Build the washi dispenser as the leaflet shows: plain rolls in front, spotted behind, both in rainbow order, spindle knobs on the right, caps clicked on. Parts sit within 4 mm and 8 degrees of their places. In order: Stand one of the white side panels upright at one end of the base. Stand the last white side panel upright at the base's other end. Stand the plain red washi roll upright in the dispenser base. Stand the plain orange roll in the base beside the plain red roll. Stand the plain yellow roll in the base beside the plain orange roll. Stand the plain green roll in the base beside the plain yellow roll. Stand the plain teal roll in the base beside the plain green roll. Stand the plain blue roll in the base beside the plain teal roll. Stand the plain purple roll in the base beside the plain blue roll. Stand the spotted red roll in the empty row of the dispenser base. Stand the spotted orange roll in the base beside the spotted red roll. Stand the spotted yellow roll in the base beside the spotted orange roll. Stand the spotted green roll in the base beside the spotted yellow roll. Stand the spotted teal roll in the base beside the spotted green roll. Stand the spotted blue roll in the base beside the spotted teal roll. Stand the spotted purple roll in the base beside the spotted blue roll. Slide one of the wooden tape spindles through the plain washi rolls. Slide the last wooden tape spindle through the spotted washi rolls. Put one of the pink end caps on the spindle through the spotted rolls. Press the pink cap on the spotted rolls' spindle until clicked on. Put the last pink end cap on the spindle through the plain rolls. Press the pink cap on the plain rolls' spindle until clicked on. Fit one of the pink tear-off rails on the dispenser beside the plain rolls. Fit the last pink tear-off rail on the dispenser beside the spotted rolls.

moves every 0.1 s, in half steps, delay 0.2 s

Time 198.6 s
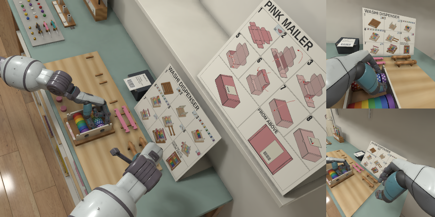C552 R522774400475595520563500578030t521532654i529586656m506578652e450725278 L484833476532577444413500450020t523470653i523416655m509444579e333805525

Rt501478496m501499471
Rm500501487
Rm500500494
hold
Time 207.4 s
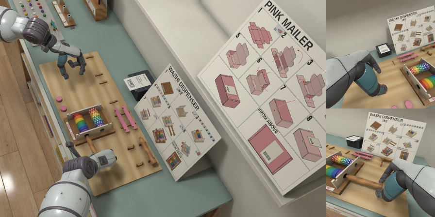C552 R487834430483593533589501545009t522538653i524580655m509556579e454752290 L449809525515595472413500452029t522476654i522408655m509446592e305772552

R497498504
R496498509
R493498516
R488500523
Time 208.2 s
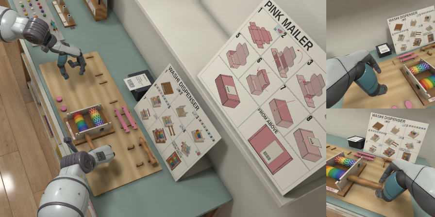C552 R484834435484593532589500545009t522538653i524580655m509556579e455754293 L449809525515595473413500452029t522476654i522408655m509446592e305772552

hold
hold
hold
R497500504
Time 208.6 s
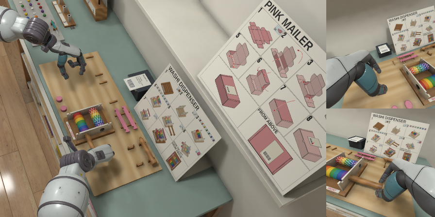C552 R484834435483593532589500545009t522538653i524580655m509556579e455754294 L449809525515595473413500452029t522476654i522408655m509446592e305772552

R494500510502500499500e504498507
R488500523
R483500535503498501500
R475502546
R472502552
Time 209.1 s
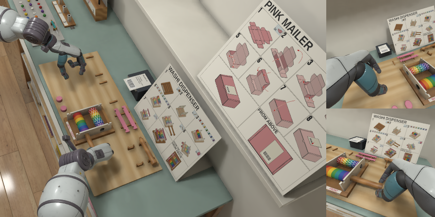C552 R483834438484593533589500545009t522538653i524580655m509556579e456754295 L449809525515595473413500451029t522476654i522408655m509446592e305772552

R470500553e515520547
R470500553e515516547
R474500549e513516543
R478500542e510516538
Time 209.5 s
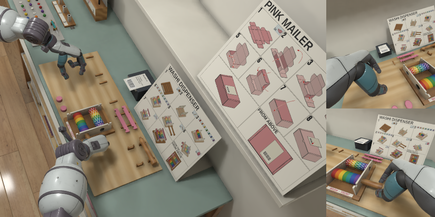C552 R477834448483593533589500546010t522538653i524580655m509556579e459759303 L449809525515595473413500451029t522476654i522408655m509446592e305772552

R482500533e508514530
R486498528e505510525
R490500519e503506519
R493500513
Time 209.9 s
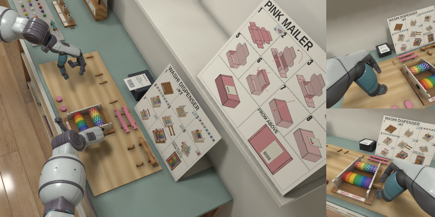C552 R472834457483593533589500546010t522538653i524580655m509556579e461762312 L449809525515595473413500452029t522476654i522408655m509446592e305772552

hold
hold
hold
R500500500
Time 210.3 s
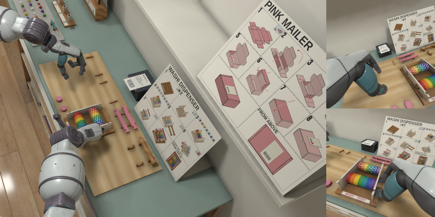C552 R471834460483593533589500546010t522538653i524580655m509556579e461763314 L449809525515595472413500452029t522476654i522408655m509446592e305772552

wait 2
R500502500t502510498i501490498
Rt501500500i500499500
Rt500499500i500501500
hold
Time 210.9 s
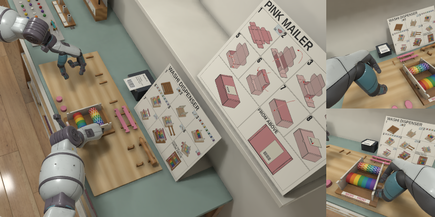C552 R471834460483593533589500546010t522537653i524580655m509556579e461763314 L449809525515595472413500452029t522476654i522408655m509446592e305772552

Rt500499500
R500500500i500501500
R500494500t500495500i499505500m500500501
R502482499t500493500i499506500m500499506
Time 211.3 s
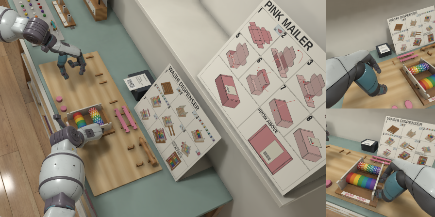C552 R471835460483593533589500546013t522536653i524582655m509556579e461763314 L449809525515595472413500451029t522476654i522408655m509446592e305772552

R508462498t500495500i499503500m500500507
R521450493m500500507
R551456485i500499500m500500507e508460486
R580472476497500499500t500501500m500500503e506458483
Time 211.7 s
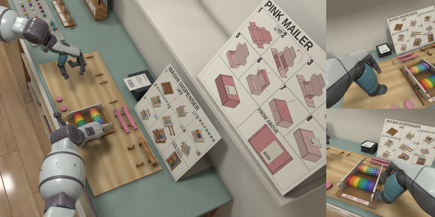C552 R472829459483593534589500546021t522530653i523587655m509556585e462761314 L449809525515595472413500452029t522476654i522408655m509446592e305772552

R603488468m500500503e504462482
R615498464m500500502e502470483
R620504461e503476489
R621502463499500498500m500500502e504478495
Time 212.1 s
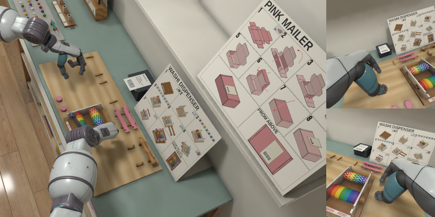C552 R489824454483593532589500546020t522530653i523586655m509555590e463753310 L449809525515595473413500451029t522476654i522408655m509446592e305772552

R619500464m500499502e505478502
R618502462497500499500
R618504462
R617506463
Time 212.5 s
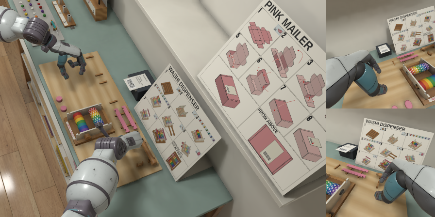C552 R514825447483593532589500546019t522531653i523586655m509555592e464748309 L449809525515595473413500451029t522476654i522408655m509446592e305772552

R609512465499500498500
R593516469
R560518480e507502521
R533514489
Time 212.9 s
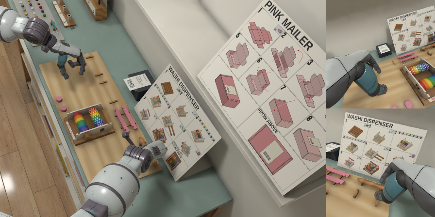C552 R538827439483594531588501547019t522531653i523586655m509554593e466746313 L449809525515595473413500451029t522476654i522408655m509446592e305772552

R511508496
R502502499499500498500
hold
hold
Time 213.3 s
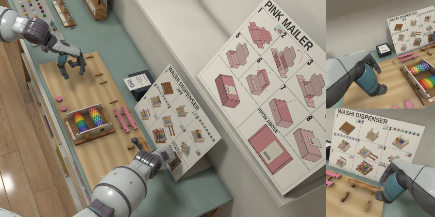C552 R544829437483594531588500547019t522531653i523586655m509554593e467747316 L449809525515595473413500452029t522476654i522408655m509446592e305772552

hold
hold
R501510502
R501520502
R501534502499498498500
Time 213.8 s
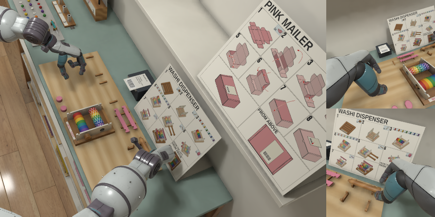C552 R544829437484594530588500547019t522531653i523586655m509554593e467747316 L449809525515595472413500451029t522476654i522408655m509446592e305772552

R503540501
R500534500
R500522500
hold
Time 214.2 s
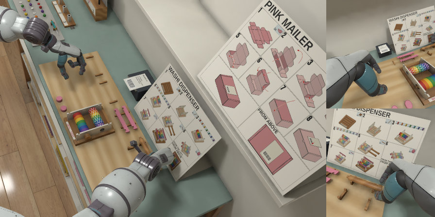C552 R544836438484594530588500548019t522531653i523586655m509554593e466750318 L449809525515595473413500451029t522476654i522408655m509446592e305772552

hold
hold
hold
hold
Rt499504500i500495500
